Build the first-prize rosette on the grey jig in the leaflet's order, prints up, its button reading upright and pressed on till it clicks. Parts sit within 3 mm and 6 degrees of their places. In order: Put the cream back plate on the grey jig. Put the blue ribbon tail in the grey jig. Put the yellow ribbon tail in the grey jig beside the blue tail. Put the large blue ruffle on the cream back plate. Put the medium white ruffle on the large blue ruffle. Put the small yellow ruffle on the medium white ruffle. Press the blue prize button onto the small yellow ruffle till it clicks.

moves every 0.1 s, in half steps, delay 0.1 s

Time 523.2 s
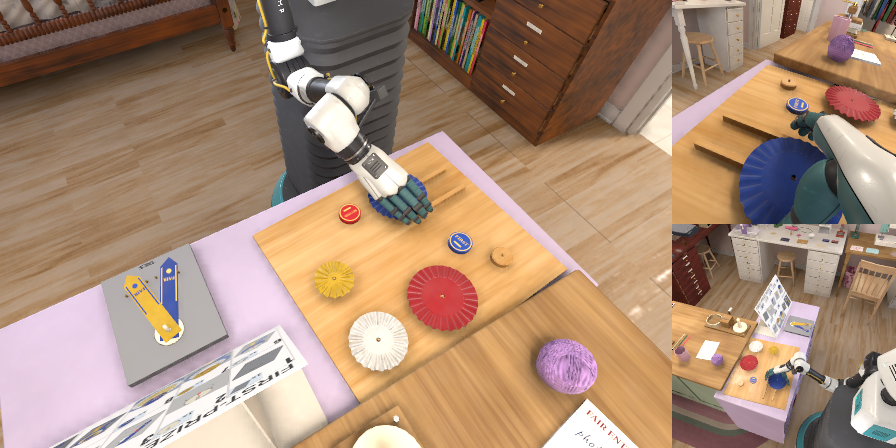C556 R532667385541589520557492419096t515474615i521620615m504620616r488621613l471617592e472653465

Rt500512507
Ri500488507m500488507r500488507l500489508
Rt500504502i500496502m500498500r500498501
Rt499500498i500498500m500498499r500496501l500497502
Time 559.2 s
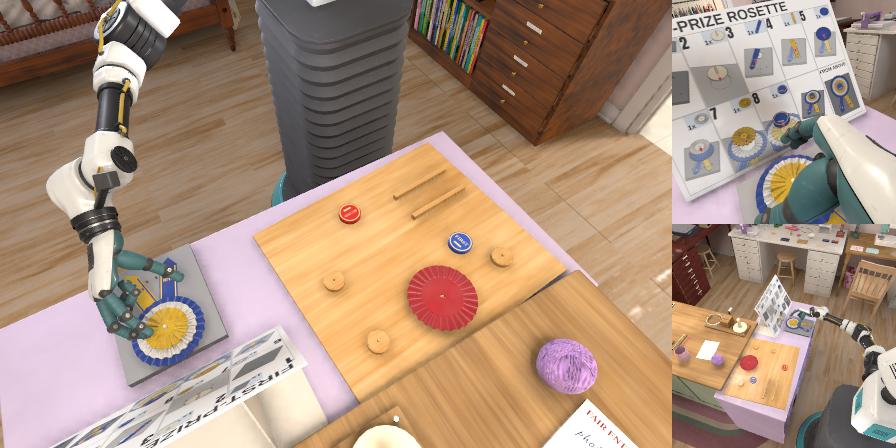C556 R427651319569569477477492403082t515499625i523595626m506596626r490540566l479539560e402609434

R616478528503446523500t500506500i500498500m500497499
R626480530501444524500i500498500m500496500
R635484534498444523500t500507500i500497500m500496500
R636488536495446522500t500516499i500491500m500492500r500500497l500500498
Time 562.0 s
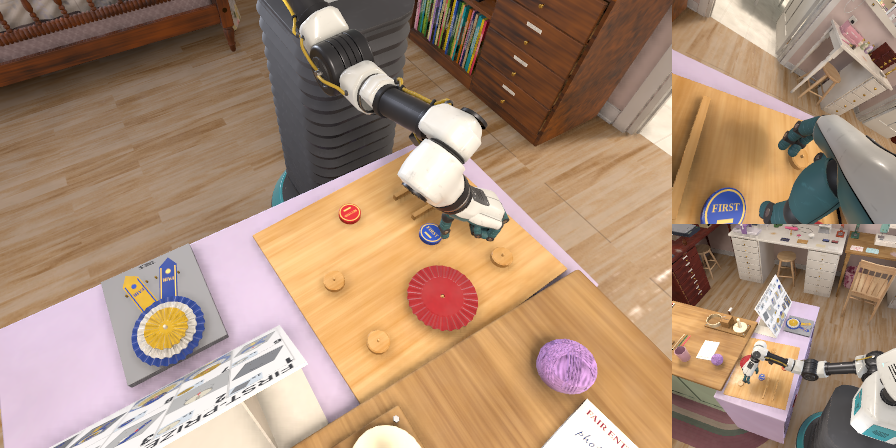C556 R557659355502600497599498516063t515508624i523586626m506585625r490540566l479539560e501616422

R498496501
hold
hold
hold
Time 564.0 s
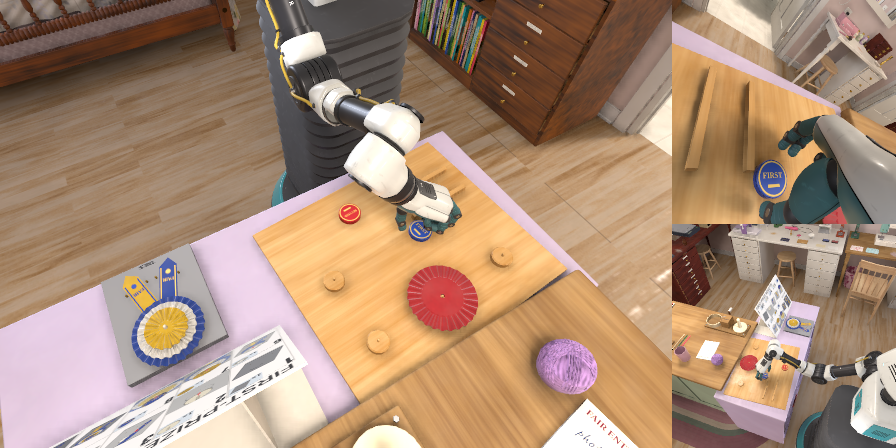C556 R539666362503600497600497510063t515508624i523586626m506585625r490540566l479539560e487634431

R499514503
R501504502
hold
hold
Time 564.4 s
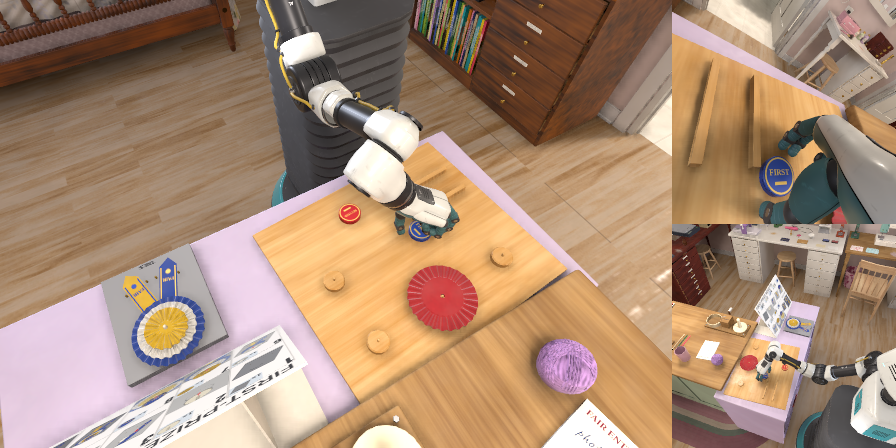C556 R538668362503600497600498509063t515508624i523586626m506585625r490540566l479539560e487634431

Rt500512500i500489500m500488500
hold
R501500502500500500500i500489500m500488500
Rt500511500i500494500m500495500
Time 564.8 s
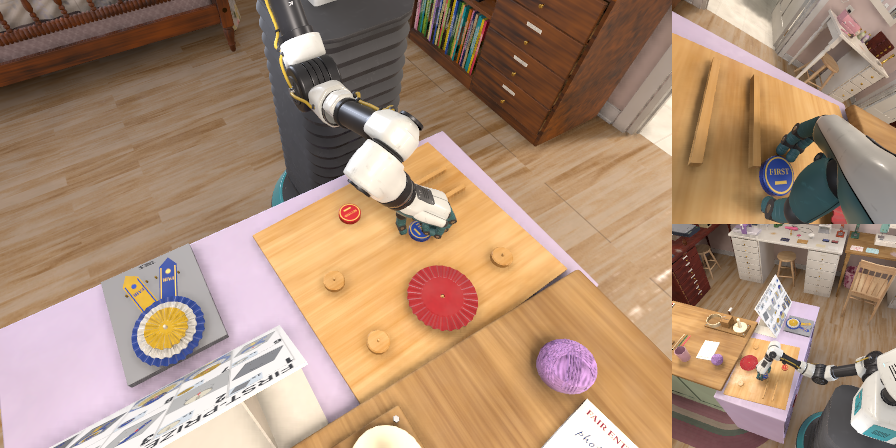C556 R538668362502600497600498509044t515516625i523575626m506574625r490540566l479539560e487634431

Rt500509500i500494500m500495500
Rt500502499i500498499m500499499r500500499
Rt500506499i500497499m500497499r500501498l500500498
Rt500511498i500496499m500496499r500500497l501500497
R502498504m500496499r500500497
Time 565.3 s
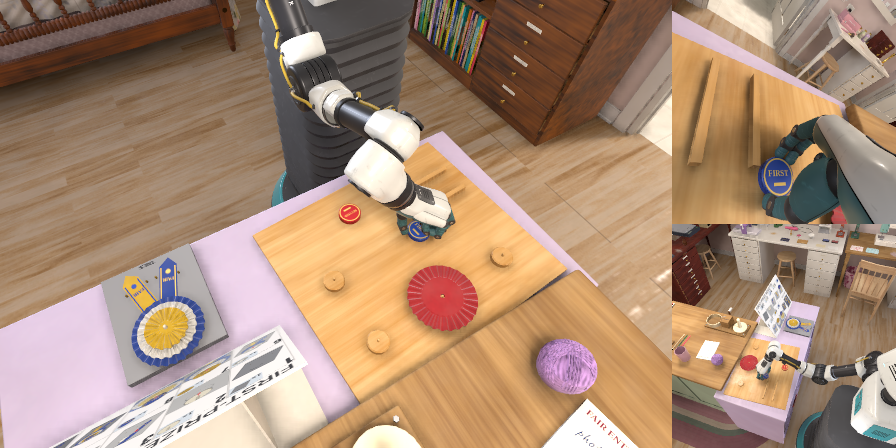C556 R538668362502600497600498509042t515516624i523572625m506573625r490540565l479539559e487634431

R502492504t501513498i500494499m500494499r500500497l501501497
R502484504r500500497
R502474504i499493499m500493498r500500497l500500498
R502468504r500500497l500500498
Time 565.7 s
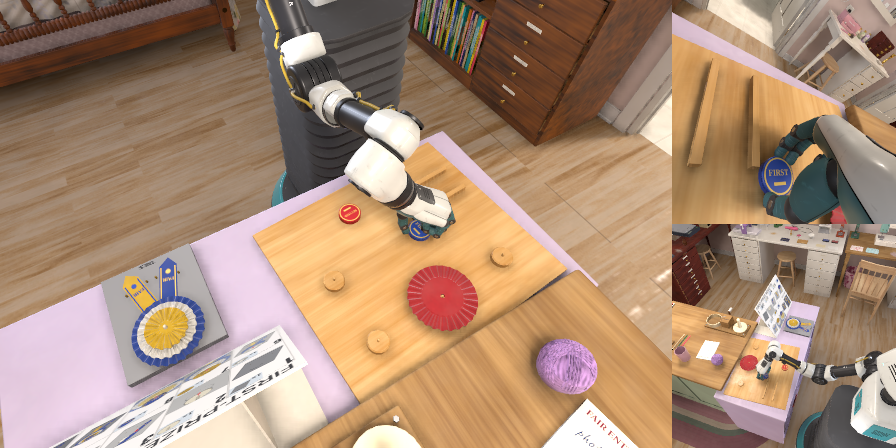C556 R538667362502600497600498509040t515518624i524572625m506572625r490540562l479540555e487634431

R500462504
R501460502r500501497l500501498
R501460502
R501470502
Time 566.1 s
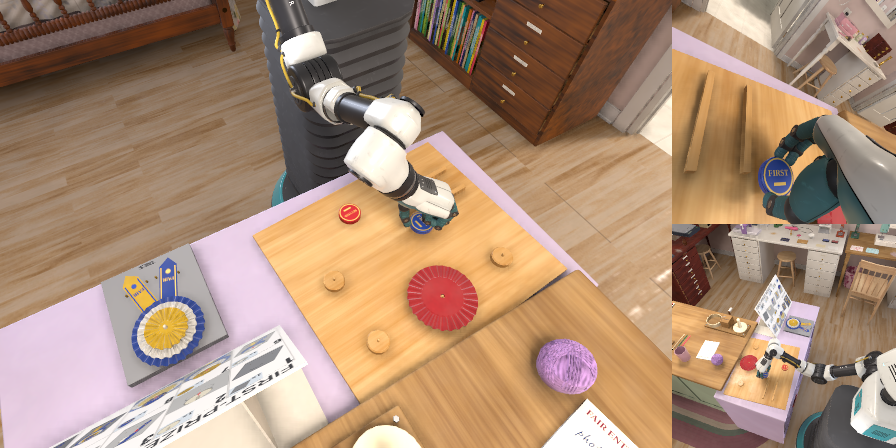C556 R538660362502600497600498509039t515517624i524571625m506572625r490540558l479540553e488633430

Rr499501499l500501498
hold
R501496502
Rr500501499
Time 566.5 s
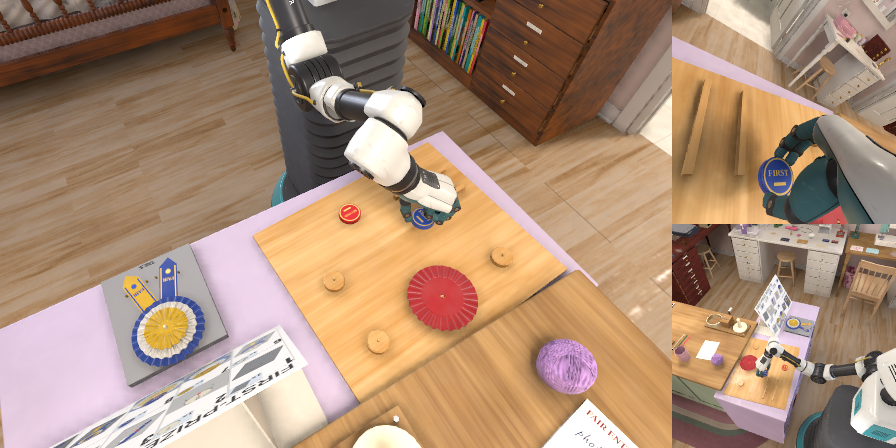C556 R538657362502600497600498509039t515517624i524571625m506572625r490542557l478542551e488632429

R496494500500502500500
R476490492500514500500
R448484481500528500500
R418478469500542500500
R397476459500550500500
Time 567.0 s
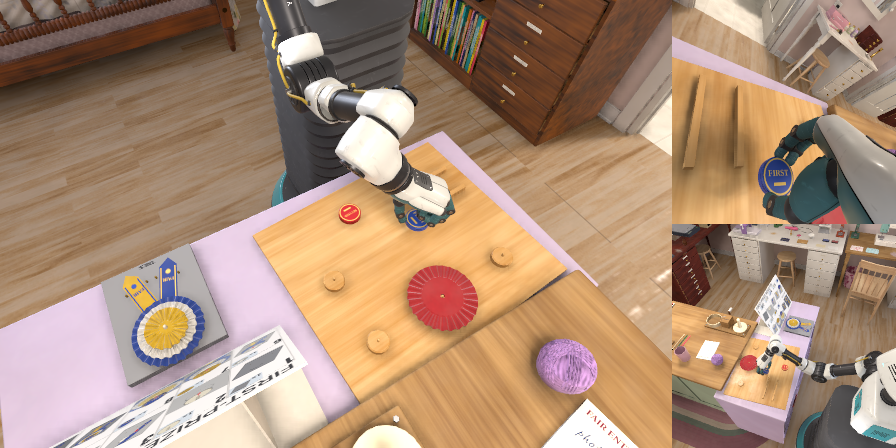C556 R532655359502600497600498497039t515517624i524571626m506572625r490542556l478542551e480635429

R386478454500552500500
R382484451500550500500
R383486453500548500500
R382488451500546500500
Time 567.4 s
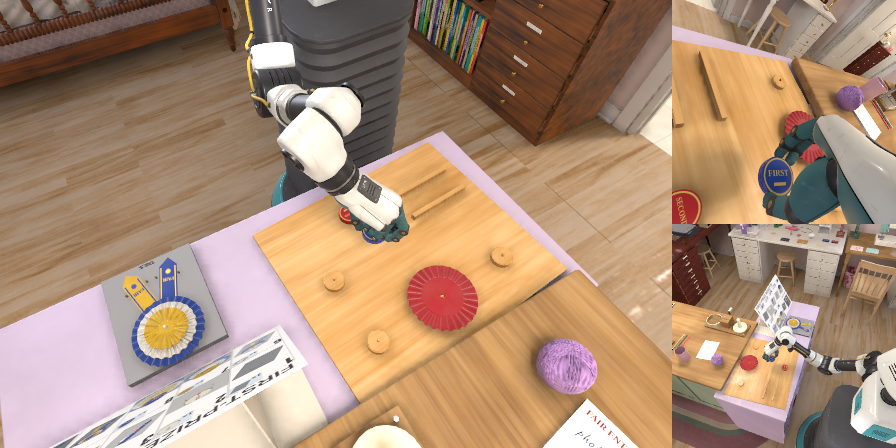C556 R509652349501600496592498462039t515517624i524571626m506572625r490542556l478542551e460636427

R385490452500544500500
R382494451499544503500
R383496453498542501500
R381498452498544501500
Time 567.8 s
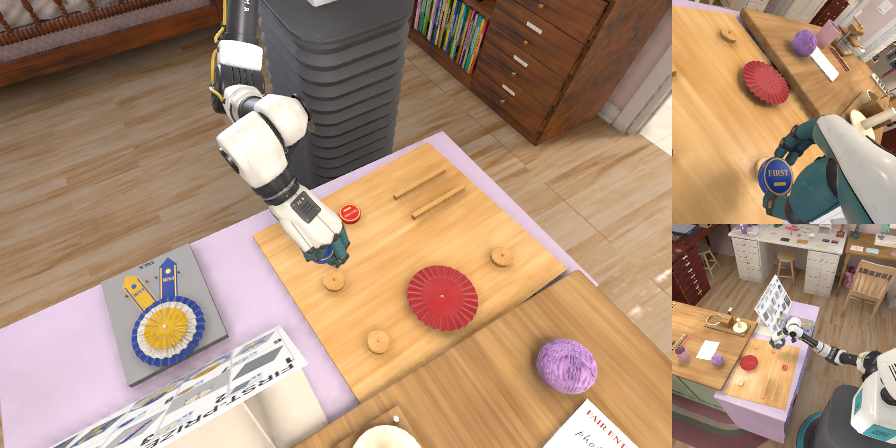C556 R485651339499600496576498435039t515517624i524571626m506572625r490542556l478542551e442632425

R381500452500544500500
R383502453500544500500
R383506453498544501500
R385508452498546501500
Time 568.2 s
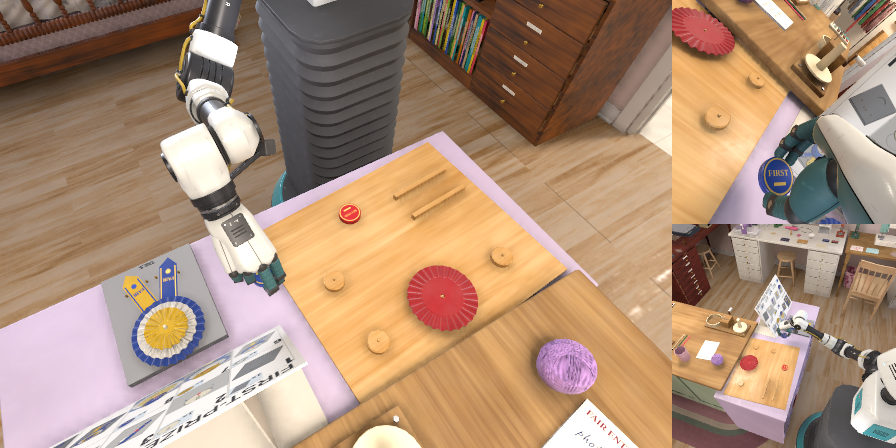C556 R460652329499600497553498415039t515517624i524571626m506572625r490542556l478542551e430626425

R382510451499548503500
R387512451499550503500
R399516458498548501500
R412516465498544501500
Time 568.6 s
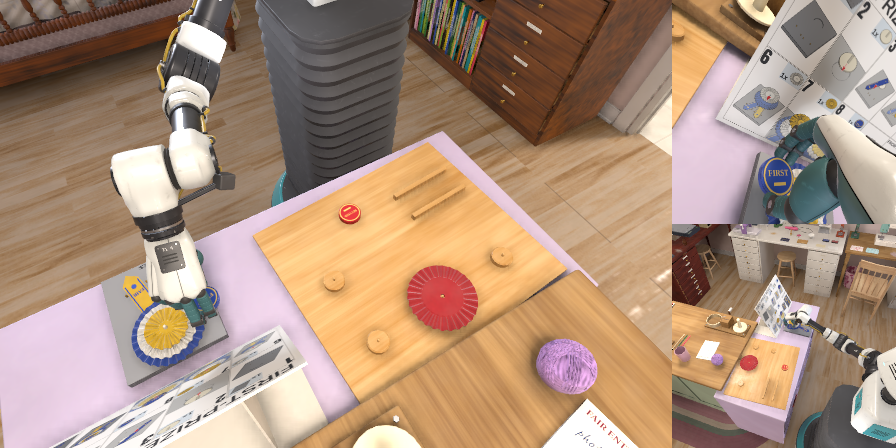C556 R440654319498600498526498403039t515517624i524571626m506572625r490542556l478542551e428622422

R434514474499536503500
R455510482499528503500
R480504492
hold
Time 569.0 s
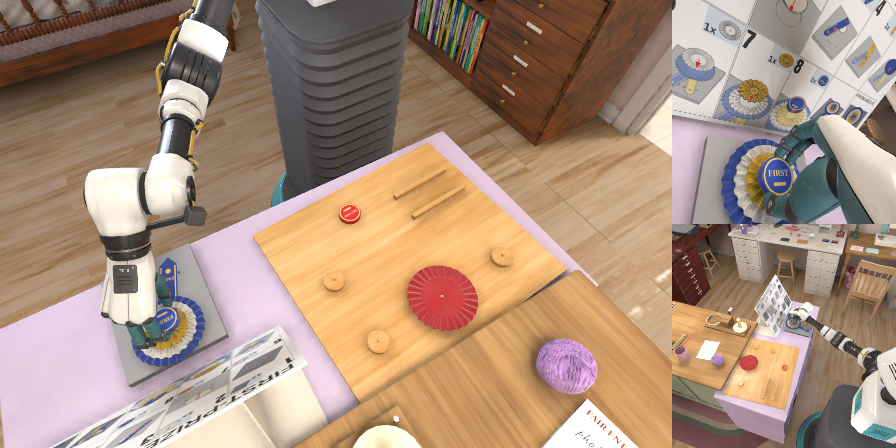C556 R424658313497600498499498400039t515517624i524571626m506572625r490542556l478542551e431618418

R502496504500500500500
hold
hold
R503498505498502501500
R504500505
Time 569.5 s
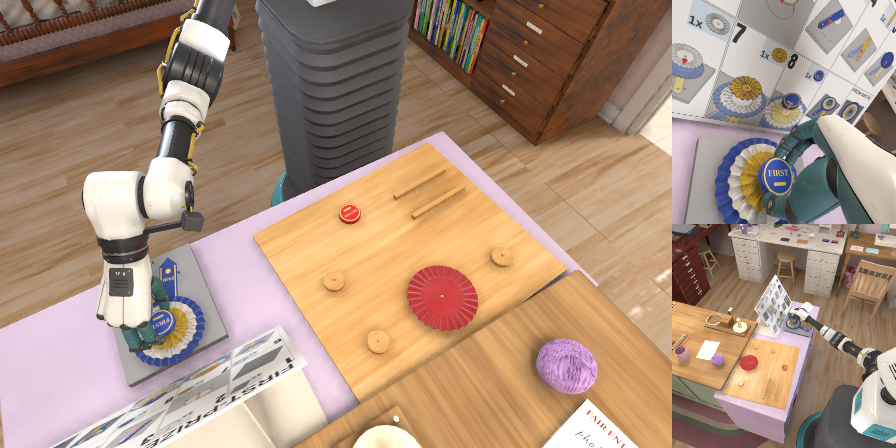C556 R424658312497600498498498400039t515517624i524571626m506572625r490542556l478542551e431619418

R504502505501502502500
R502504504
R502506504
R500506504
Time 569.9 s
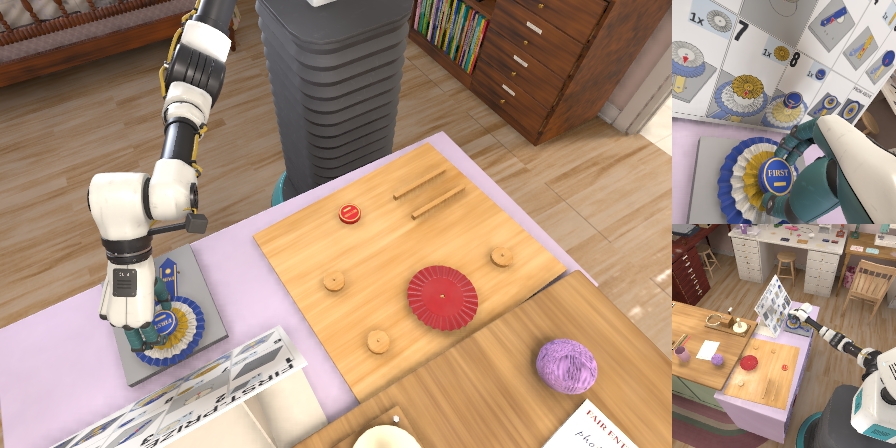C556 R424660313496600498497498400039t515517624i524571626m506572625r490542556l478542551e432619418

hold
hold
R501496502
hold
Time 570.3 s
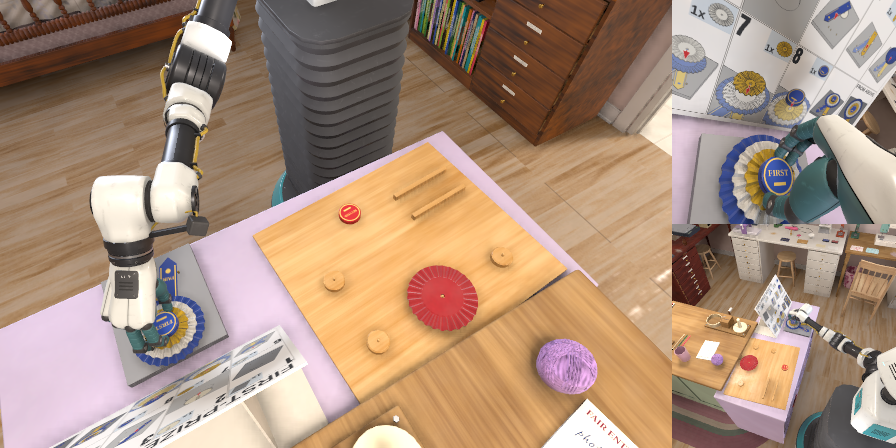C556 R424661313496600499497498400039t515517624i524571626m506572625r490542556l478542551e432619418

R502496504
hold
Rt502516497i498492498m500492498r500501500l500500501
Rt503526494i498487497m500488496r500501501
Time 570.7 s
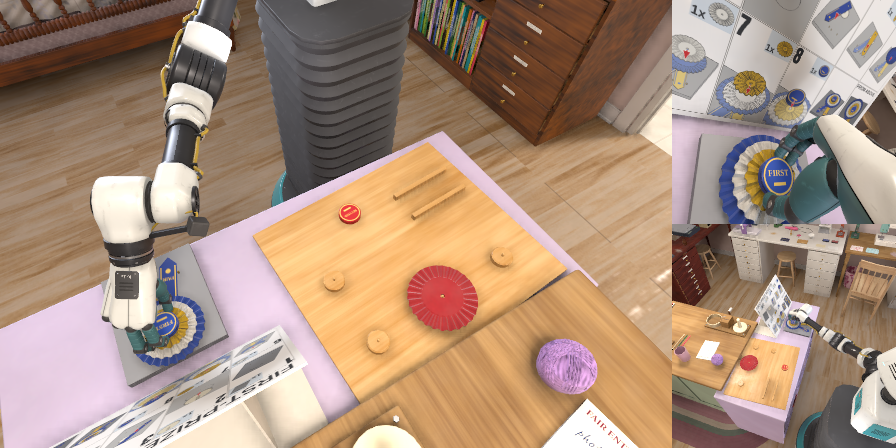C556 R424661313496600499497498400039t515517624i524571626m506572625r490542556l478542551e433619418

Rt504533490i498483495m500484494
R502498504t503533490r499500500
R502502504t503533490i498482495m500483494r500500499
R502504504l500500499
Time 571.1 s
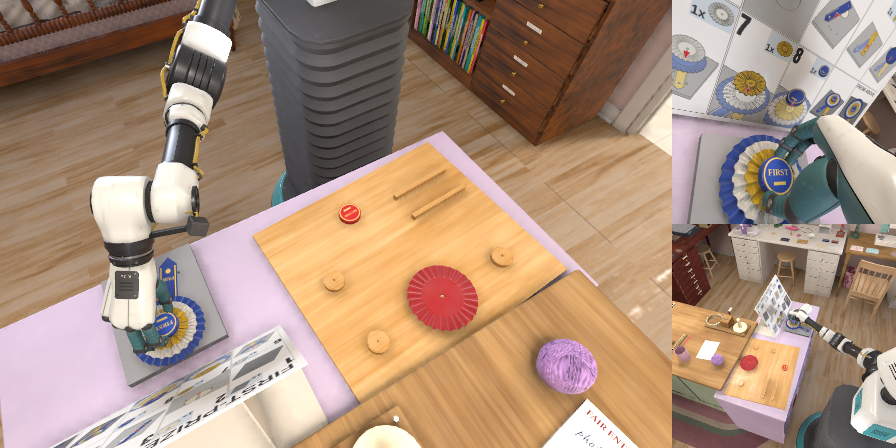C556 R424661313496600498497498400038t516518624i524571625m506571625r490543557l478542552e433619418

R502504504
R502508504
R502510504
hold
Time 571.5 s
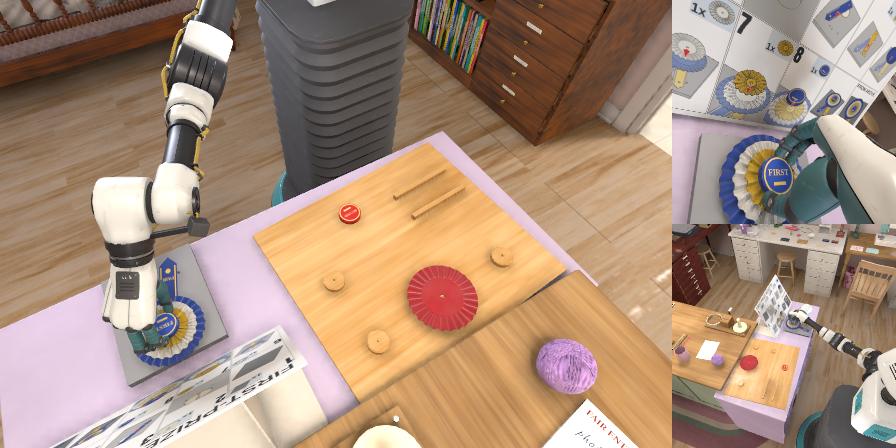C556 R424662313496600498497498400038t516518624i524571625m506571625r490543556l478542551e433619418

hold
R502502504
R502496504
R502492504
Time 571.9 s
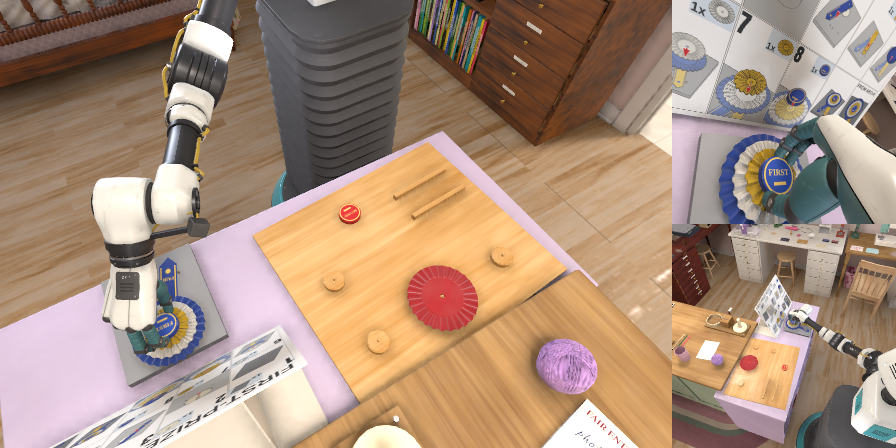C556 R424662313496600498497498400038t517518624i524571625m506571625r490543556l478542551e433619418

R503490505
R503490505
hold
Rt501533490
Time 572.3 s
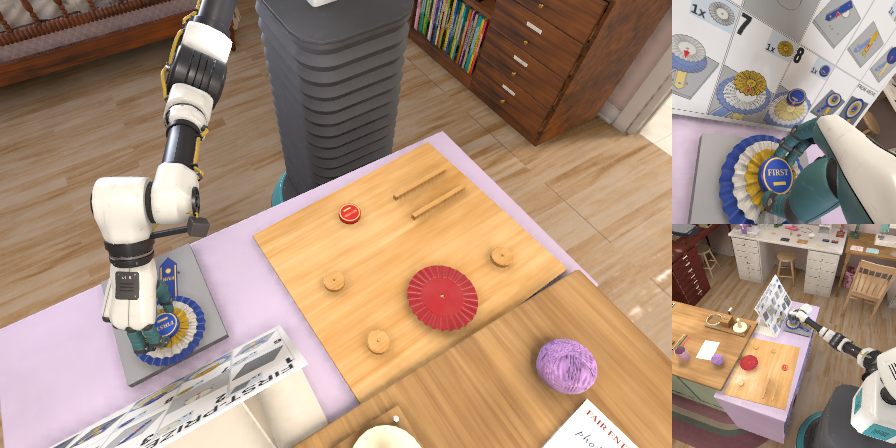C556 R424661313496600498497498400038t517518624i524571625m506571625r490543556l478542551e433619418

hold
hold
R499496503
R499500503
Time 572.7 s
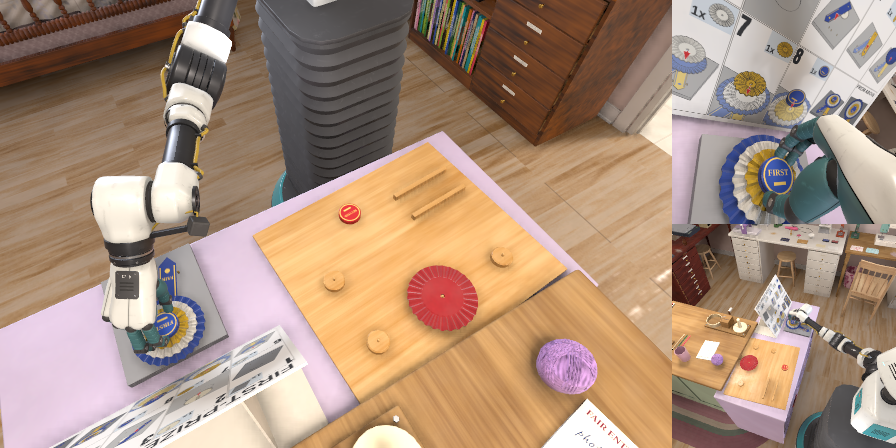C556 R424661313496600498497498400038t516518624i524571625m506571625r490543556l478542551e433619418

hold
hold
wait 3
R502494504
hold
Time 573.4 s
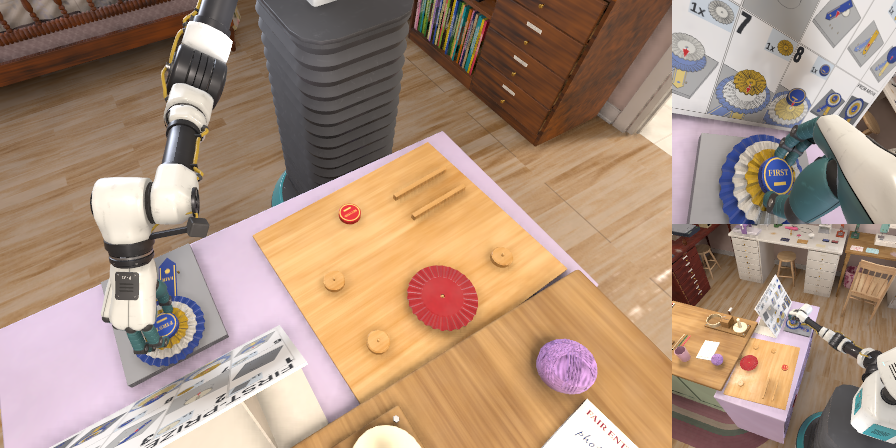C556 R424662313496600499497498400038t515518624i524571625m506571625r490543556l478542551e433619418

hold
hold
Rt501517497i499491498m500491498
Rt501500500i500499500m500499500
Rt500498500i500502500m500502500
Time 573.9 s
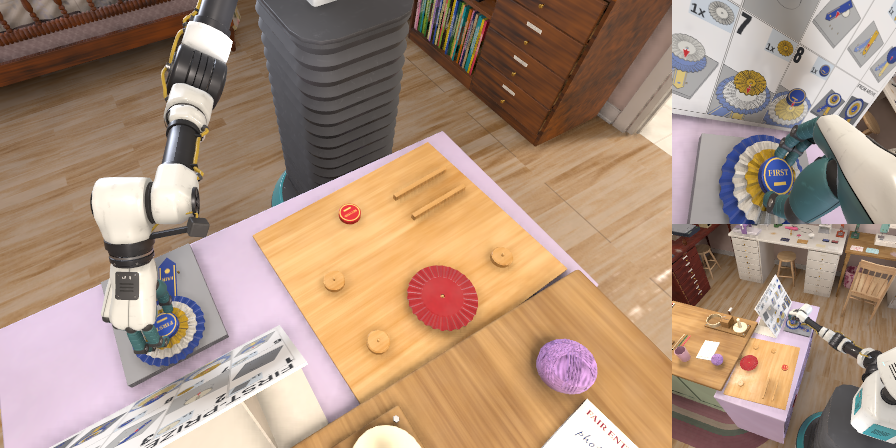C556 R424662313496600499497498400038t515518624i524571625m506571625r490543556l478542551e433619418

Rt500496500i500504500m500504500
Rt500493500i500510500m500510500r500499502l500499501
Ri500509500m500510500r500497503l501498505
Rt500498500m500506500r500498506l501499504
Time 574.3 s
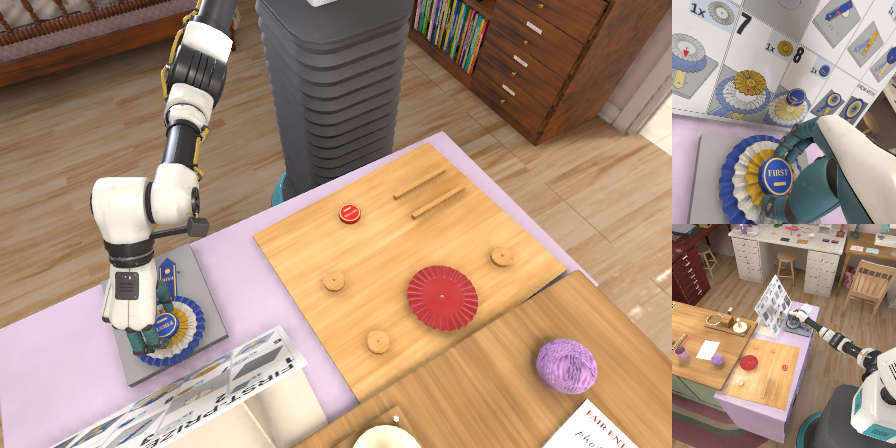C556 R424661313496600498497498400051t516512624i524578626m506578625r490542557l478541551e433619418

Ri500502500m500501500r500499504l501498504
R502492504r500500503l501499504
R502484504t499501500r500500502l500499504
R500472504r500500502l500501503
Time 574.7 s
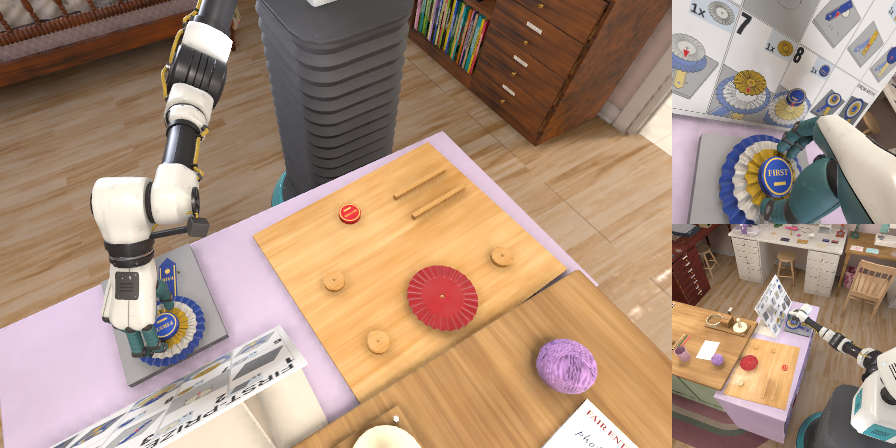C556 R424661313496600499497498400056t516511624i524582626m506582625r490540562l479539557e433619418

R500462504r500500502l500500502
R500458504t500501500r500500502
R501454502r500500502
R495448512499506498500r500500502
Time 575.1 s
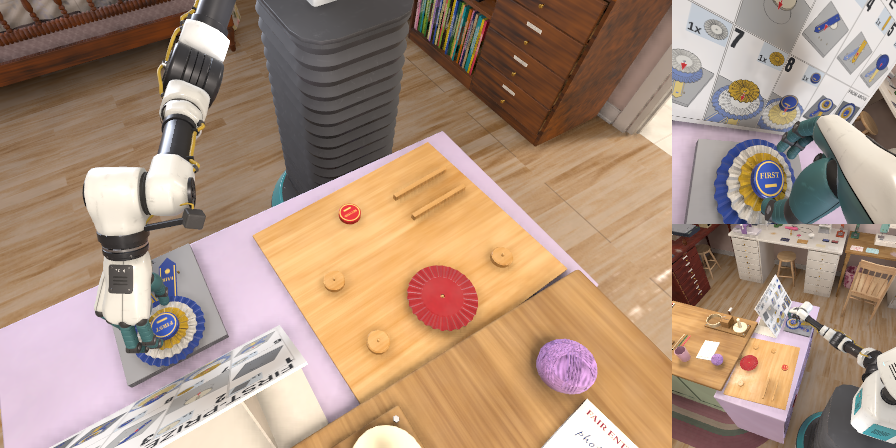C556 R424655313496600498497498400055t515512624i524582626m506582625r490540565l478539560e431618417

R487436529499514498500
R472428552500524500500
R463420569500530500500
R464432571500530500500
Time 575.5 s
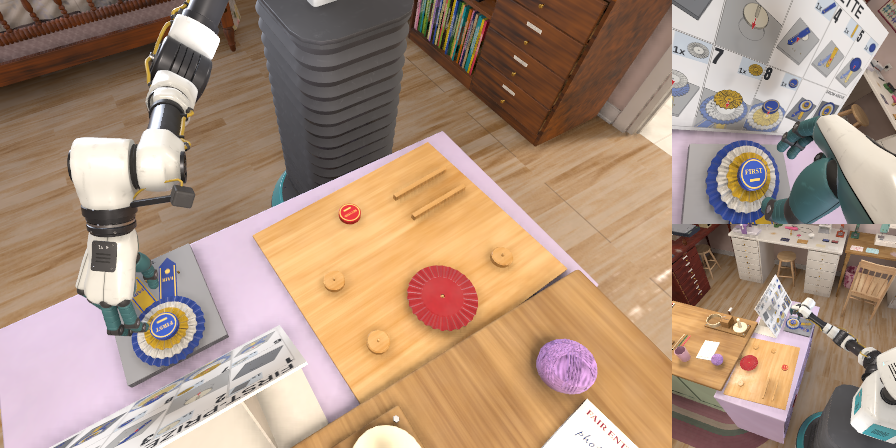C556 R420642319496600498485498401055t515512624i524582626m506582625r490540566l478539560e418615423

R475460554502524499500
R486488531502516499500
R497498513
hold
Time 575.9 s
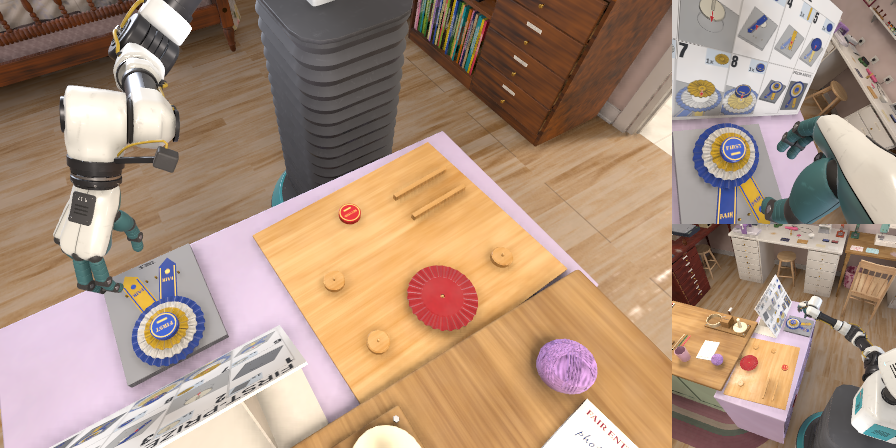C556 R416636328496600499471498404055t515512624i524582626m506582625r490540566l478539560e408611429

hold
hold
hold
hold
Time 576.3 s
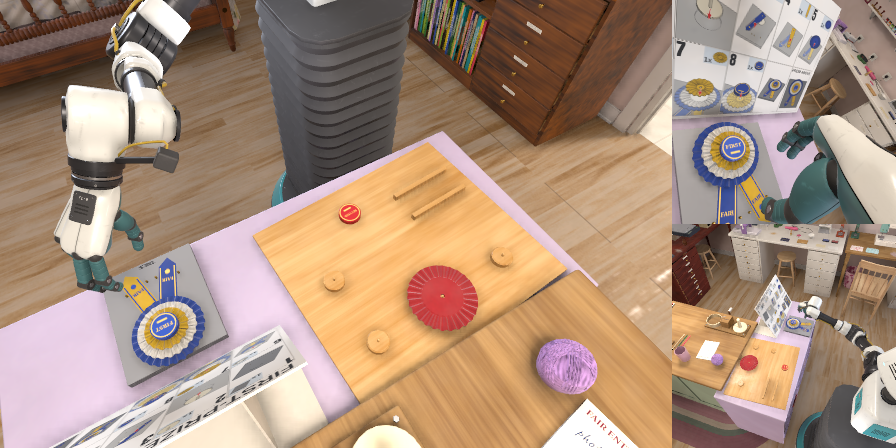C556 R416636328496600499471498404055t515512624i524582626m506582625r490540566l478539560e408611429

hold
hold
hold
hold
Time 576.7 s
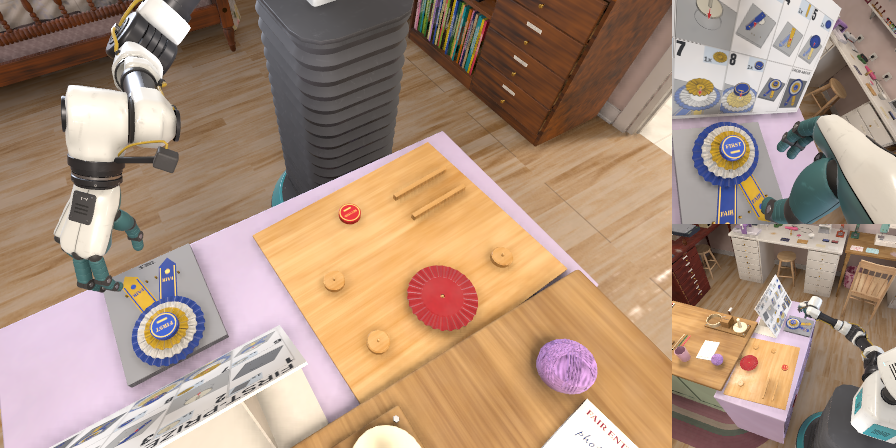C556 R416636328496600499471498404055t515512624i524582626m506582625r490540566l478539560e408611429

hold
hold
hold
hold
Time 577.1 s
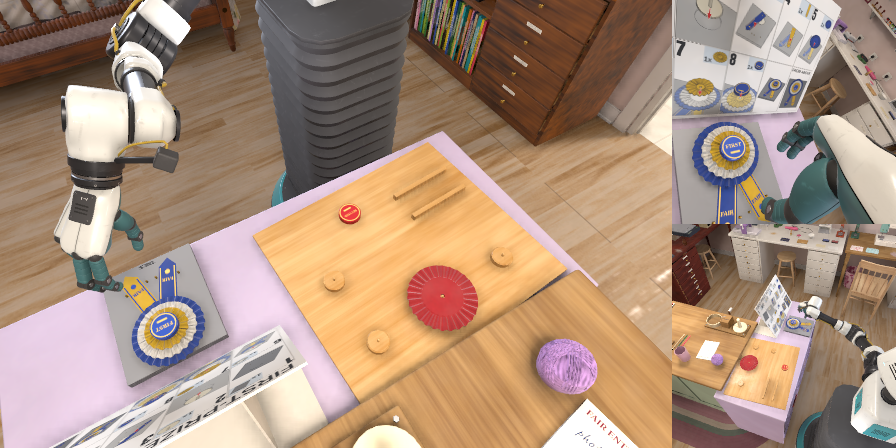C556 R416636328496600499471498404055t515512624i524582626m506582625r490540566l478539560e408611429

done
